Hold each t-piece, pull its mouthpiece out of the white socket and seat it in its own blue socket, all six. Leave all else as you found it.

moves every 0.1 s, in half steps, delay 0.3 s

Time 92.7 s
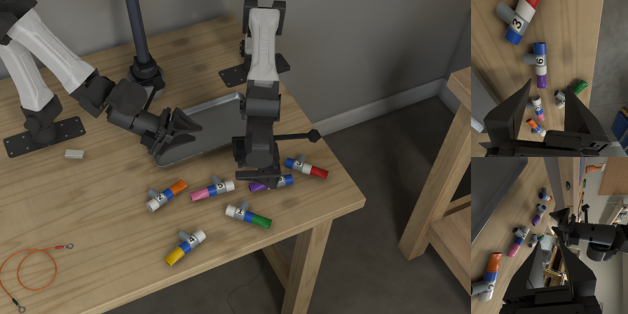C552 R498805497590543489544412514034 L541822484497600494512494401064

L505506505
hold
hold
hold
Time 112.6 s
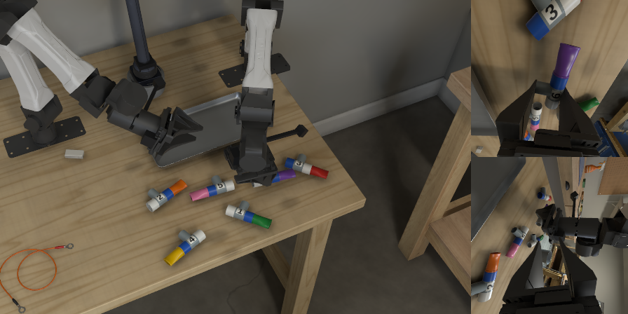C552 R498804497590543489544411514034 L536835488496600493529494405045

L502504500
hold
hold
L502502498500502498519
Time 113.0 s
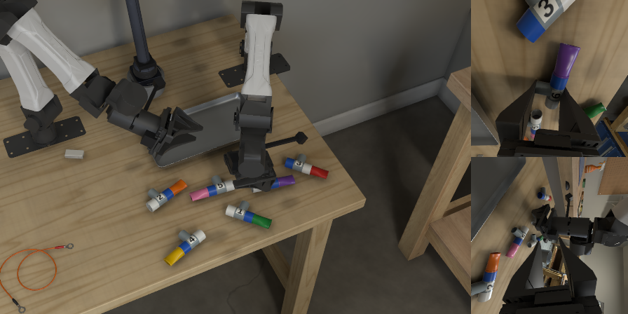C552 R498804497590543489544411514034 L536838488496600493528494404045

hold
hold
hold
L502492498
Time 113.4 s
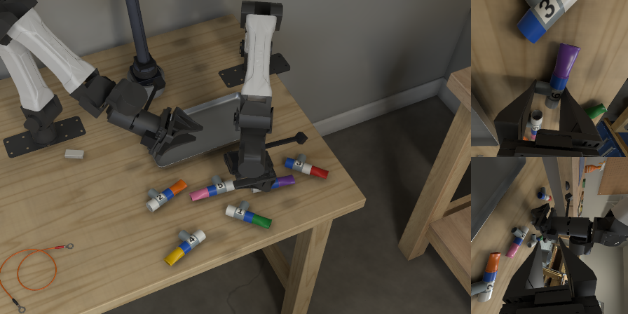C552 R498804497590543489544411514034 L536838488496600493528494404059

L503480497
L508462502500494500500
L516446510500480500500
L526442522502452502500
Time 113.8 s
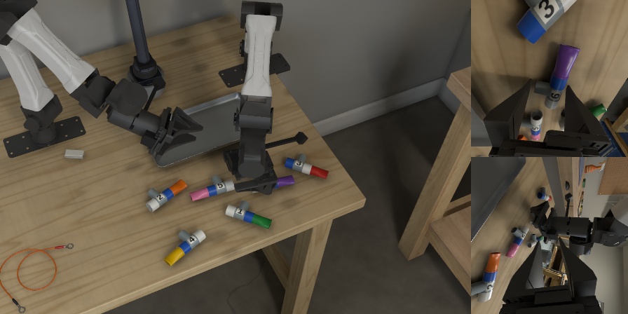C552 R498804497590543489544411514034 L536837488496600493528494404064

L537456537503418505500
L541470546503392507500
L541480548503378507500
L538484543502372509500
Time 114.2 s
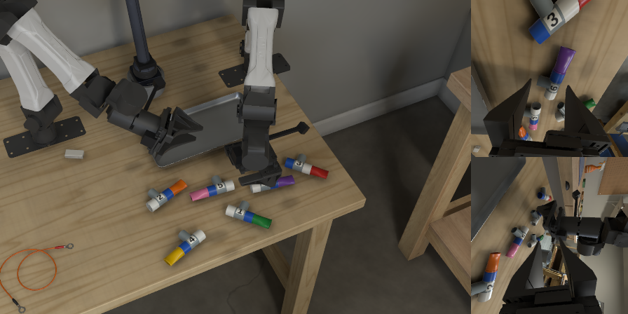C552 R498804497590543489544411514034 L539830490497600493540495409064

L535486538504370509500
L530486531504368509500
L528486524504368509500
L527486516502370509500
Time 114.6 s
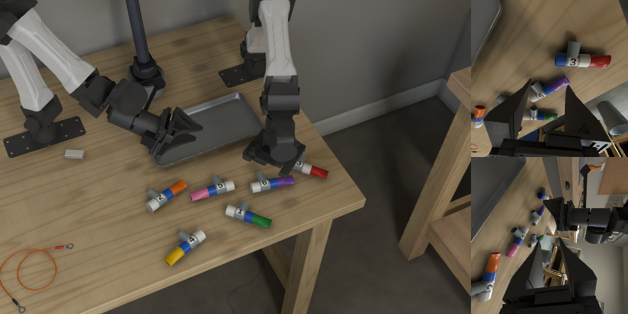C552 R498804497590543489544411514034 L547825498497600493591499459064

L530486511502370509500
L531490507502380509500
L528498502502394509500
L522508501503422507500
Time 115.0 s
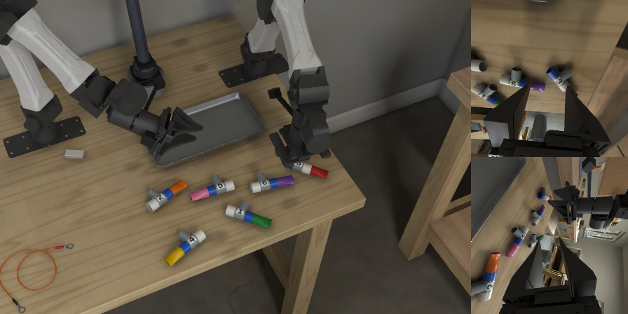C552 R498804497590543489544411514034 L552823503498600493591505541064

L513516499501452504500
L504514499500478502500
L500508498
hold
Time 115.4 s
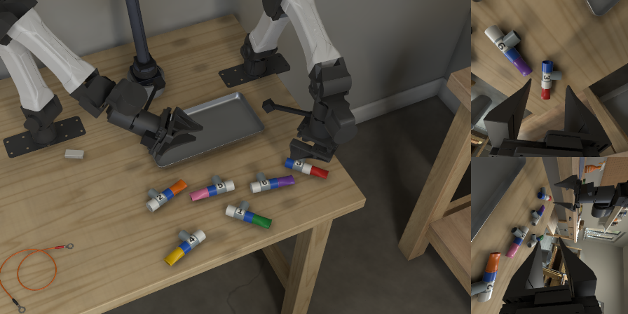C552 R498804497590543489544411514034 L558823504498600494541506591064

L498500498498498502500
hold
hold
L500506500
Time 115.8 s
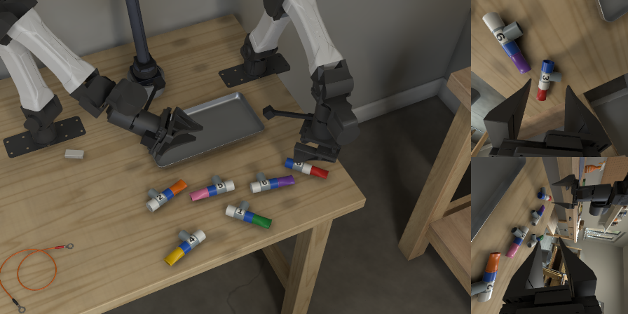C552 R498804497590543489544411514034 L559825504498600494535506593064

L500516500496500501500
L502532502
L503544505496502499500
L503546503
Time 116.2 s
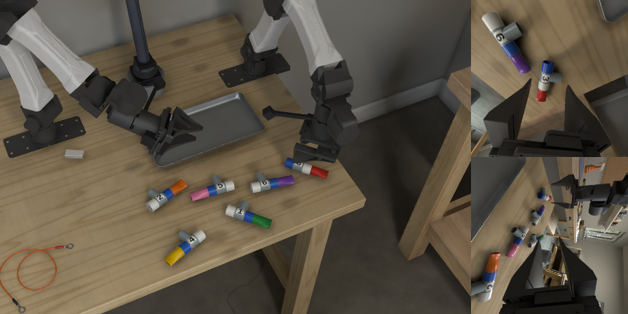C552 R498804497590543489544411514034 L559826504498600494535507593064

L502542502
L502532500
L500520500
L500510500
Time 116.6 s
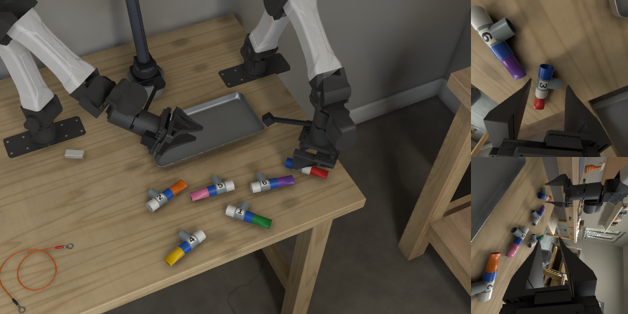C552 R498804497590543489544411514034 L559833504499600492536508593064

hold
L500504500500502502500
hold
L500502500
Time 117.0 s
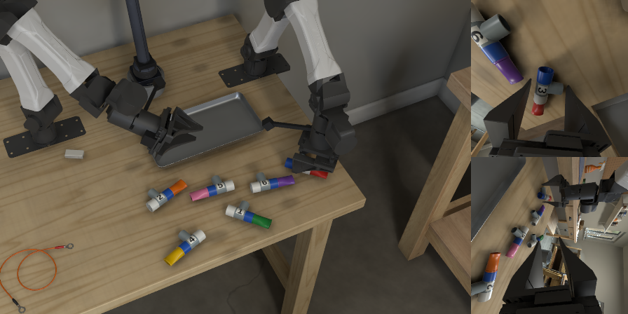C552 R498804497590543489544411514034 L559837504499600491536509593064

L500502500500500500460
L500502500500500500460
L500502500500500500460
L500500500500500500490
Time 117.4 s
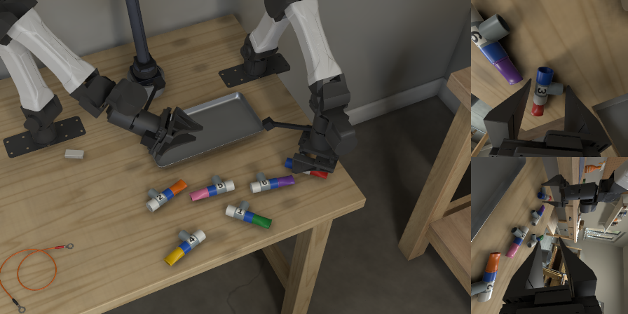C552 R498804497590543489544411514034 L559837504498600491536509593063

L500500500500500500490
L500498500500500500490
L500492498500502500500
L498478498498506500500
L493464496498514502500
L482454498496534501500
L470452498493558503500
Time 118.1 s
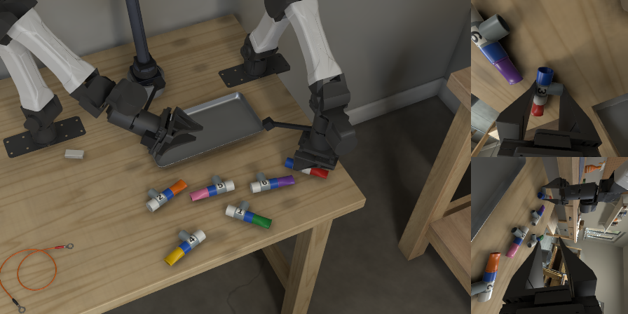C552 R498804497590543489544411514034 L559836504498600492536509593045

L459456499489584504500
L451464500485604503500
L449470497481614502500
L450474493477620503500
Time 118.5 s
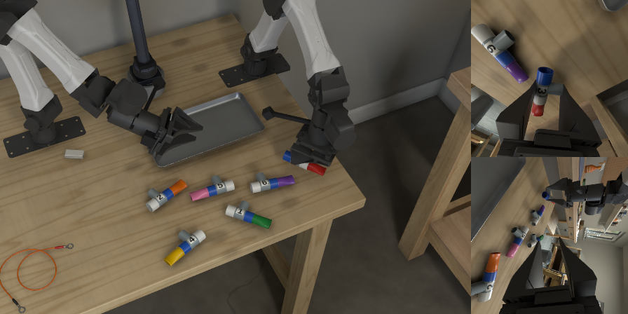C552 R498804497590543489544411514034 L556828504495599489559512580045

L452476488475622503500
L451476481473620502500
L450476475469620500500
L447476470467618501500
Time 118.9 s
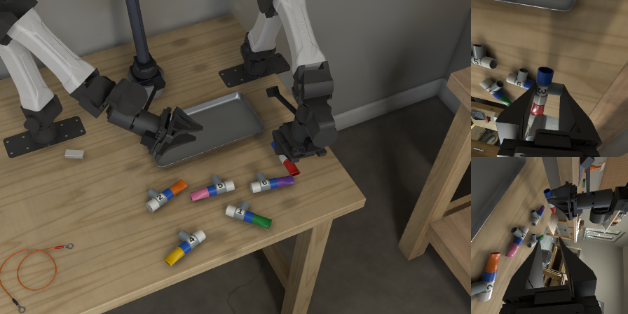C552 R498804497590543489544411514034 L548824503485598486594518528045

L442476465463618500500
L436474464461618502500
L430472465459616501500
L423472467459610501500
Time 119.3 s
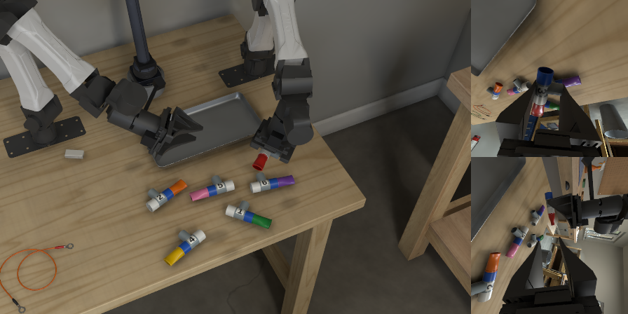C552 R498804497590543489544411514034 L539820499473595484586516452045

L429474470463596502500
R498504500 L439478477469578504500
L456484485479552504500
L473492490487530503500
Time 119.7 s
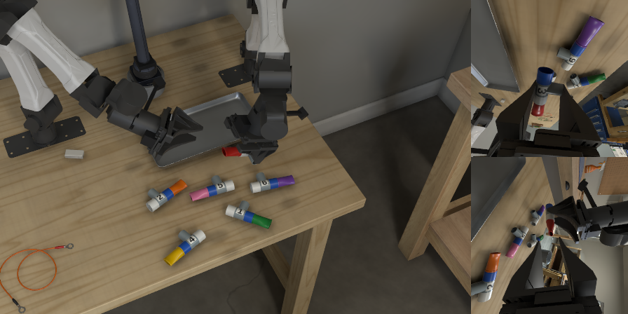C552 R498804497590543489544411514034 L527816492461591485530497405045

L487496495494514501500
hold
hold
hold
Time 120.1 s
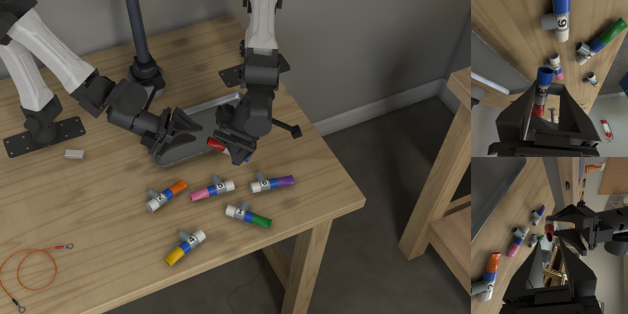C552 R498804497590543489544411514034 L518813489454588487492482402045

R507504495
R518508494
R531512490
R537514489
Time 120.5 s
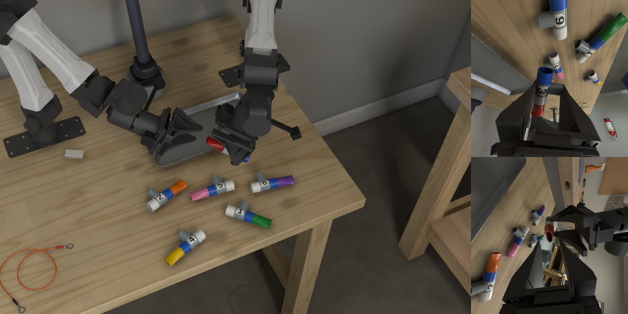C552 R498804497589543489544411514034 L518813489454588487491481402045

R533510491500500500500
R524506495
R513502497
R507500497
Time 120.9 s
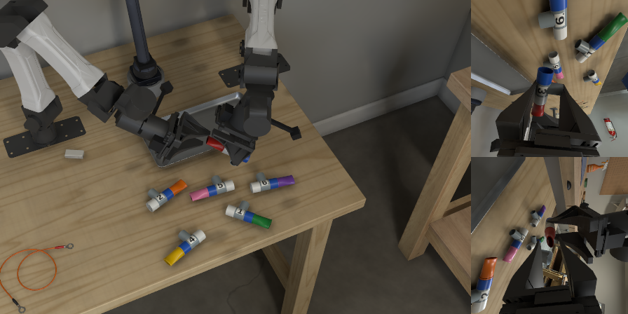C552 R503807496589544489545412514034 L518813489454588487491481402045

hold
hold
R503498497498500500466
hold
R502498498
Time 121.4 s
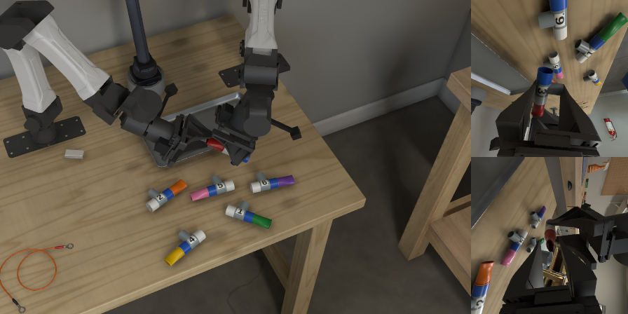C552 R505808495589544490546412514034 L518813489454588487491481402045

hold
L498500500
hold
R502498500500500498500 L506502499498502498500
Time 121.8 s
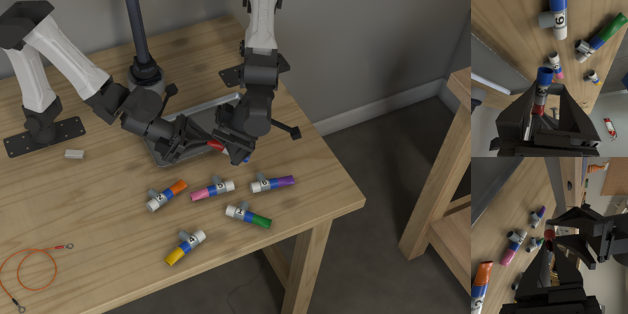C552 R505807495589544490545412514012 L518813489454588487491481402045

R502496502502500498500 L521506498498500489500
R499494504507500497500 L533510497499498484500
R499492506511500496500 L548512494499496475500
R498488510517502496500 L561514493498496471500
R495486513526506493500 L572516489497494465500
R495484513534508493500 L576516490
R497482514539510492500 L578516490497494465500
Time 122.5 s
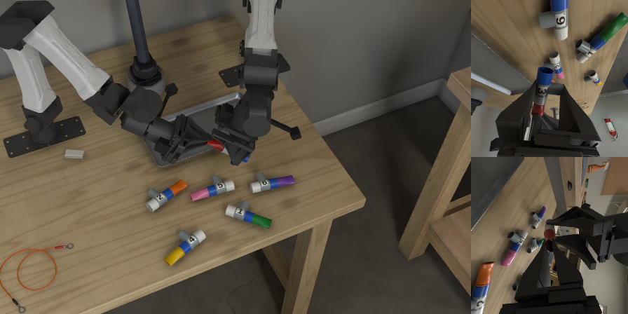C552 R505807495589544490545412512012 L519813489455588488491482402045

R495482513541510490500 L576514490496496462500
R494486509539512492500 L547508490496496471500
R492488507536512493500 L524504493498498481500
R493488505532512495500 L515502497500498492500
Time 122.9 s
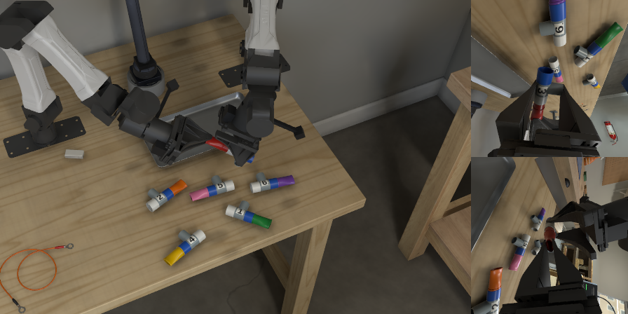C552 R504806496589544491543410493012 L524814489461591487492483402045

R495490503524508495500 L507502497500500498500
R498492502 L502502498
hold
R500494500500500498500
